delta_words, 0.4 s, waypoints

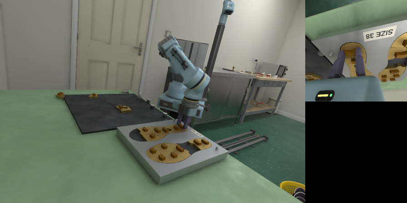R 185 293 655, 0 100 0, 56 0 -83, 27. Camera 336, 5 31 95, 99 -17 0

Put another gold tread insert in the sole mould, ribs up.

R up 2 tipaway 0 open 14
